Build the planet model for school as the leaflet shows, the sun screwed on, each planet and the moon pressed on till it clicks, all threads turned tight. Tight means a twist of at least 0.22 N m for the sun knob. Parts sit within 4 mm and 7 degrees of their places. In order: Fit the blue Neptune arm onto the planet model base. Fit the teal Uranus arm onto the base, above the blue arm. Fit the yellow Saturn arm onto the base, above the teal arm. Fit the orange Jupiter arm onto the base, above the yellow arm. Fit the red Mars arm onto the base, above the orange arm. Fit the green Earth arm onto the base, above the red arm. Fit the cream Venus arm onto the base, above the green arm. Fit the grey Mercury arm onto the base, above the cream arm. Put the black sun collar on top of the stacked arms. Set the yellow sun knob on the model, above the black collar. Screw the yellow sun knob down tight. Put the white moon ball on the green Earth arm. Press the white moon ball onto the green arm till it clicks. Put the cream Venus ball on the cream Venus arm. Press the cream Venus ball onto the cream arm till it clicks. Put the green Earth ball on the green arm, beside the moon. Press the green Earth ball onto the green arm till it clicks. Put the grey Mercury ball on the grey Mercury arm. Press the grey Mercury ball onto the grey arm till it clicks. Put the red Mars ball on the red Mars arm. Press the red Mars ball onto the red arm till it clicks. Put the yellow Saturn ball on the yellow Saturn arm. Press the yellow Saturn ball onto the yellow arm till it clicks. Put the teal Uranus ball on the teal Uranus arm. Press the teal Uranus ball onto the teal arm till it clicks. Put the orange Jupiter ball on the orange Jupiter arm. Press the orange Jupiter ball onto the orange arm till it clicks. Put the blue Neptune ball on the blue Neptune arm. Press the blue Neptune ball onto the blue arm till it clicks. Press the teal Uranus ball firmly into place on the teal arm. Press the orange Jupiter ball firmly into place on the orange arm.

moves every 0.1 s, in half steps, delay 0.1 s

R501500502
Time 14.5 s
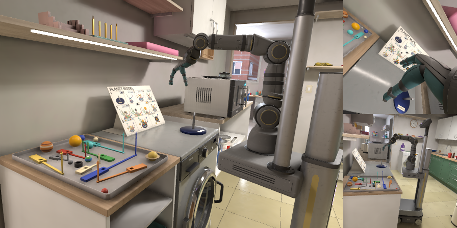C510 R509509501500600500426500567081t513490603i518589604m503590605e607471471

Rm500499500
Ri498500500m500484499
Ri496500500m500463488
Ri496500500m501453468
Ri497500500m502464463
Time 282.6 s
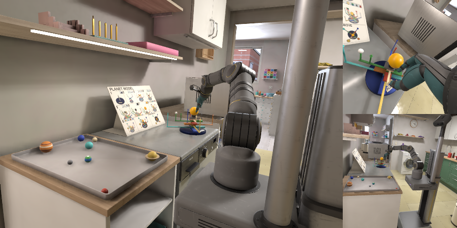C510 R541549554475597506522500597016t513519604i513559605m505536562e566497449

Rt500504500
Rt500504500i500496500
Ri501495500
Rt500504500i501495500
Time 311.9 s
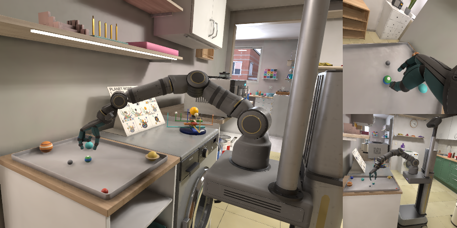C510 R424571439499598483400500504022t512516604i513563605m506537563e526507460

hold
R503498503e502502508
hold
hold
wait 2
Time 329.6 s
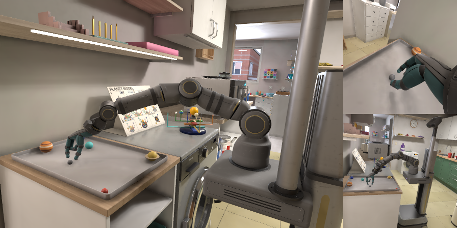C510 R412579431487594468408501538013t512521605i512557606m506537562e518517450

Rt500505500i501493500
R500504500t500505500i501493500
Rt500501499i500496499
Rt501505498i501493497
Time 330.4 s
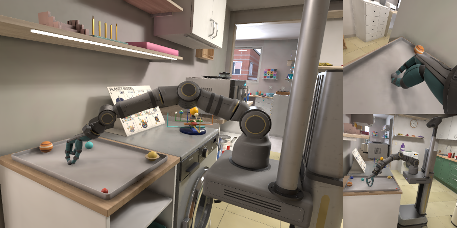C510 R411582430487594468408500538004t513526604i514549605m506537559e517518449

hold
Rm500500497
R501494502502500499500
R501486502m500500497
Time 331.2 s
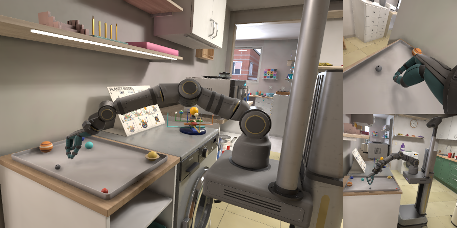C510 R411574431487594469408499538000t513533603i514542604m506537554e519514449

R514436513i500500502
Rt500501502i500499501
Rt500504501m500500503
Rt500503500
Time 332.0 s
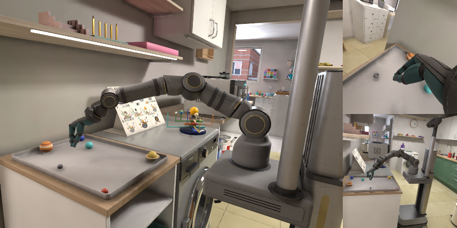C510 R413566432487594469408500539000t513534605i514542605m505537561e521509450

Rm500500497
Rt500505498i500496498 B500508500
B501523500
Ri501496499 B502539500
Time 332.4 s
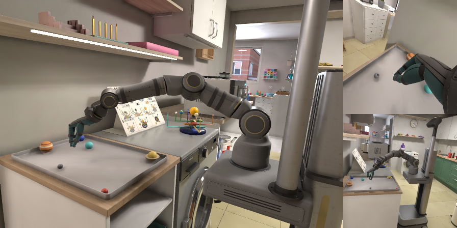C510 R412566430486594469408500539000t512534604i514543605m505537558e519509447

Rt501504499 B503548500
B503548501
B502540501
B501524500
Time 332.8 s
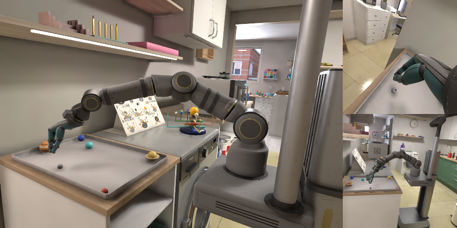C510 R401567412487594469408500539000t512534605i515543605m505537558e509509431

hold
hold
Rt500504498
Ri500497498
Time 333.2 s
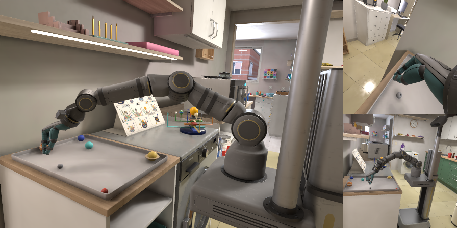C510 R400566411486594469408500539000t512534604i515543605m505537558e508509429

hold
Ri500497499
Rt501503499
hold
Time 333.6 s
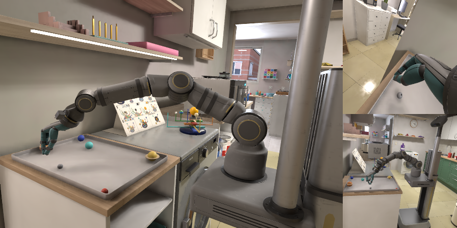C510 R400566411487594469408500539000t512534604i514543605m505537558e508509429

hold
hold
R503498503507496496500i501498499
R503498505519492493500t500500499i500501500m500500502
R506500507540484485500t500495500i499507500m500500504
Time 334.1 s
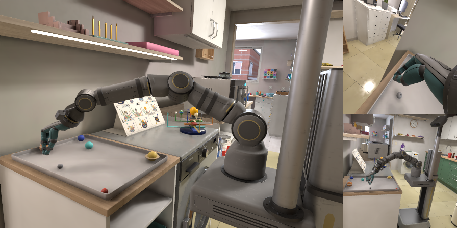C510 R401567411489595472407500537000t512534604i515543605m505537558e508510429

R511500510559478480500m500500504
R516502512579470477500t500491500i499511500m500500503
R519504516593466476500t500496500i499505500
R521506517602464479500t500492500i499508500
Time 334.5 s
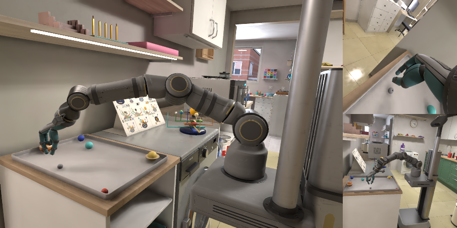C510 R403567414501600508403499523006t512526604i513552605m505537562e506511420

R521510515605464483500t500496500i499504500
R521514515596466487500t500493500i499508500
R518520514579472494500t500497500i500504500
R513520511555480496500t500496500i500505500
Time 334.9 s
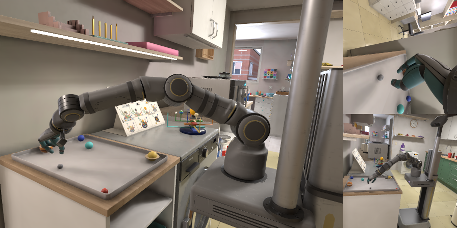C510 R406569418502582558400500504015t512520604i512559605m505537562e505511411

R510520506533488500500i500502500
R505514503518494499500t500498501
hold
hold
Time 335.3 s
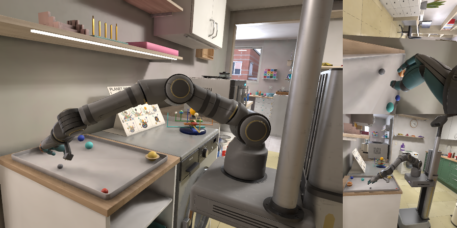C510 R407572419499572569400500499018t512518604i513561605m505537562e506511408

R501500504
hold
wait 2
R501506502
R501514502
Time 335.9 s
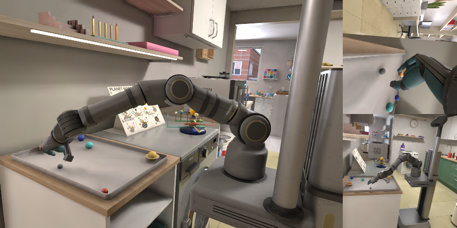C510 R407572419499572570400500499018t512518605i513561605m505537562e506511408

R501528502
R501538502t501502500i500499500
R501544502t501505499i501497500m500500499e491524504
R501544502t500503500i500499500m499500500
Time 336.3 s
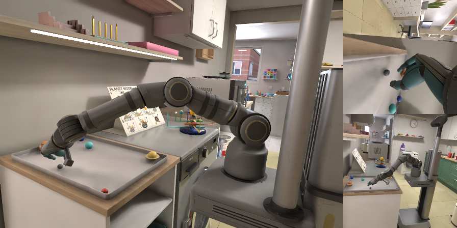C510 R407577419499572570400500499016t513520605i513560605m505537562e504514408

R502536501t500505500i500496500m500500501
R502524501m500500501
R502512501498498501500t500504500i500496500
Rt500504500i500496500
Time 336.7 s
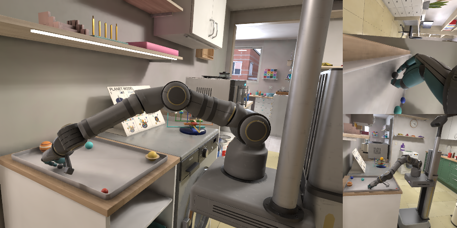C510 R407582419499572570400500499010t513524605i513557605m505536563e504516408

R501502502t500504500i500496500
Rt500504500i500496500
Ri500496500
Rt500503499i500497499m500500499
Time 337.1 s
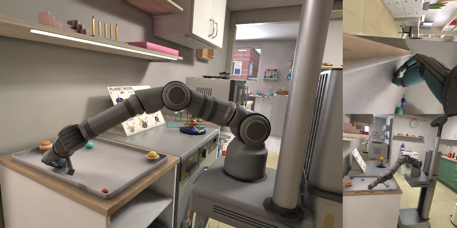C510 R407582419499572569400500498006t512527605i513554606m505537563e504516408

Rt501506498i501494498m500500497
hold
Rt501508498i501492498m500500497
Rm500500497
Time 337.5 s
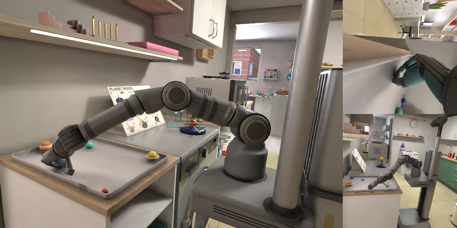C510 R407583419499572569400500498004t513528604i513553605m505537560e504516408

R501494504498500501500
R503488503494500500500m500500497
R506480509484502500500
R510474514465502499500m500500497
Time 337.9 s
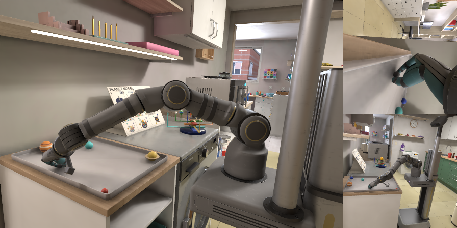C510 R407581419499574567400500498004t513528604i513553605m505537557e504514409

R516472523444500498500
R523474531419500499500
R528476536402500499500
R529480540392500499500
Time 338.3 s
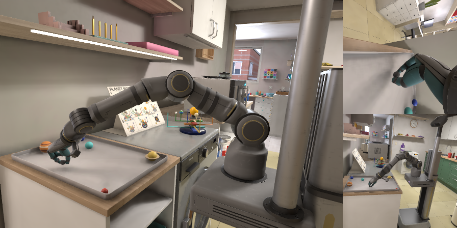C510 R410579422500593536400501499004t513528604i513553605m505537555e508506423

R530482542388500498500
R528484544384500499500
R528486544384500499500
R529486546385502501500e551626640
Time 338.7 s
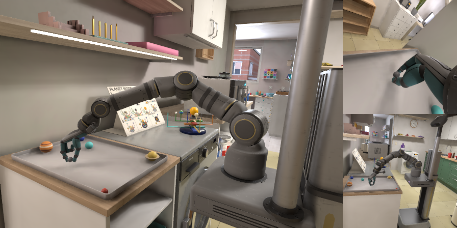C510 R415578426502597477400502498004t513528604i513553605m505537555e516512447

R526492543393502503500
R525502539407502502500
R518512530428500502500
R513518519452500500500
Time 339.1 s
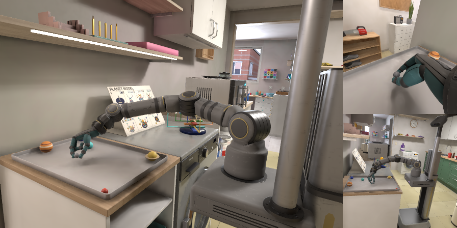C510 R419577430501573432400500499004t513528604i513553605m505537555e522531461

R507516511473500501500
R505510503
R502506501494500500500
hold
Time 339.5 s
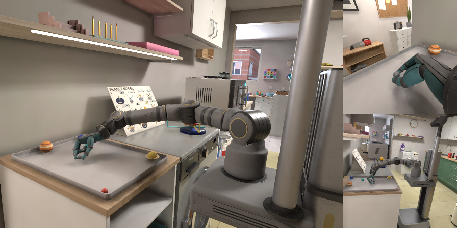C510 R420578431501565424400500499004t513528604i513553605m505537555e522536462

hold
hold
R500498500
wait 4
R501500502
R501504502
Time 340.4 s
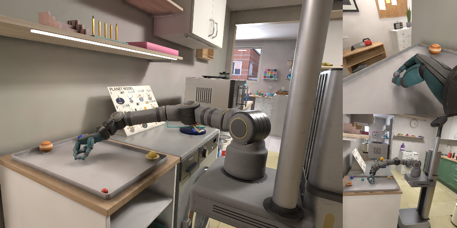C510 R419579431501564423400500498004t513528604i513553605m505537555e522537462

R500508500
R500512500
R500516500501500502500
R502516499
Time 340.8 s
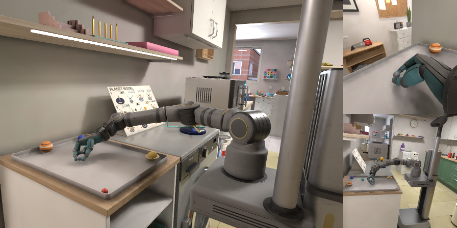C510 R419580431501564423400500498004t513528604i513553605m505537555e522538462

R502514499
hold
R501506502
Rt501506499i501494499
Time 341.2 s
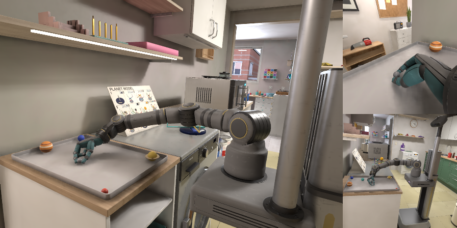C510 R420582431501564423400500498004t513528604i513553605m505537555e522539462

Rt500502500i500498500
R500498500t500499500i500501500
hold
Rt500498499i500502499
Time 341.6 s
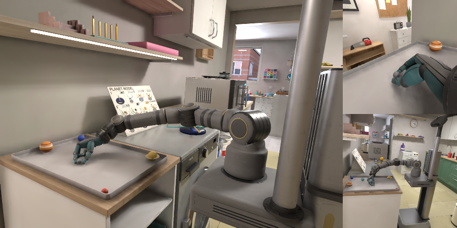C510 R419583431501564423400500498006t512527605i513554606m505537555e522539462

Rt500497500i500502500
Rt500493500i500506500m500500501
Ri500505500m500500504
Ri500503500
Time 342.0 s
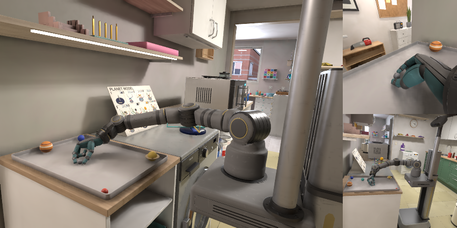C510 R419582431501564423400499498014t512521605i513559606m505537556e522539462

Rm500500505
Rm500500504
Rm500500502
Rm500500502
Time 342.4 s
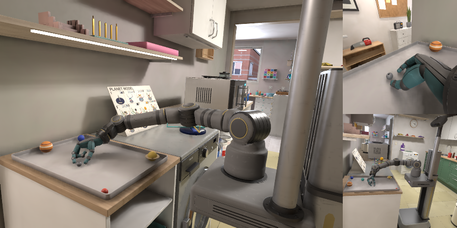C510 R419582431501564423400499498016t512520605i513560606m505536561e522539462

hold
hold
hold
hold
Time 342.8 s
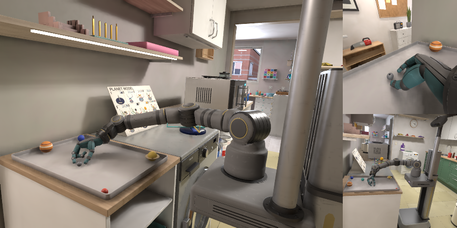C510 R419582431501564423400499498016t512519605i513560606m505536562e522539462

R505500497
R508498492501500498500
R509498487
R508498483
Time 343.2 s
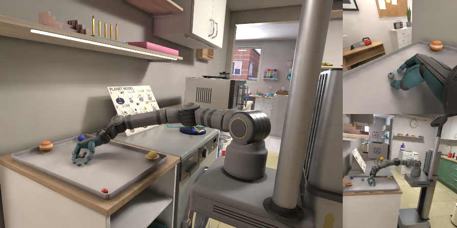C510 R420582430501565424400500498016t512519605i513560606m505536562e522538463

R504498484500500500500
R503498487
hold
hold
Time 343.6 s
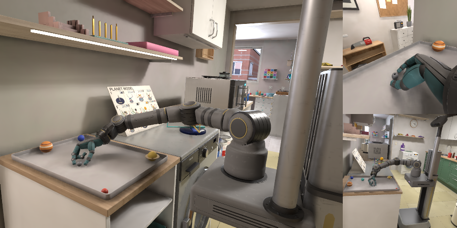C510 R421582428501565424400500498016t512519605i513560606m505536562e523537463

hold
Rt501501500i500498500
hold
Rt500503500i500496500
Rt500505500i500494500
Rt500505500i500494500
Rt500505500i500494500
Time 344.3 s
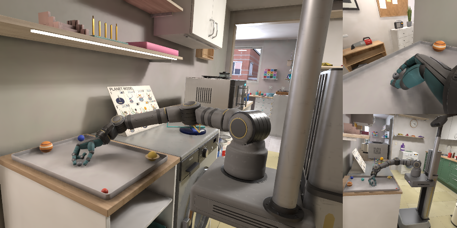C510 R421582428501565424400500498010t513523605i513555606m505536562e523537463

Rt500505500i501493500
Rt500501499i500497499
Rt500505499i501494498m500500499
Rt500505498m500500497
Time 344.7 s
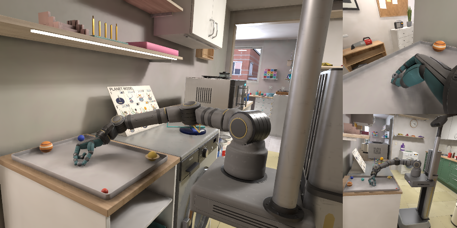C510 R421582428501565424400500498007t513524605i513551606m505536562e523537463

Rt501507498i501494498
Rm500500497
hold
hold
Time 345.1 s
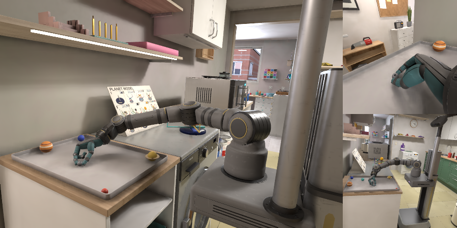C510 R421582428501565424400500498006t513525604i513551605m505537559e523537463

Rt500506499m500500498
hold
hold
R500500500
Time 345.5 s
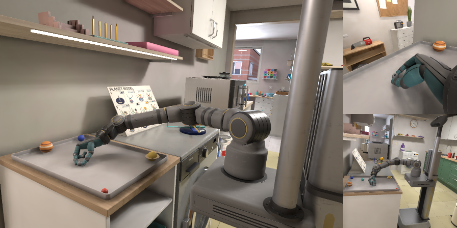C510 R421582428501565424400500498006t513525605i513551605m506537557e523537463

R499500498
R501500496
R500500494
R502500491
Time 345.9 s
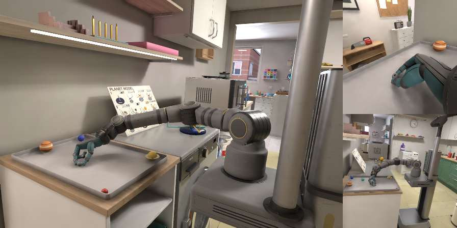C510 R421582427501565424400500498006t513525605i513551605m506537557e523537463

R502500491
R501500489
R501500489
R501500487
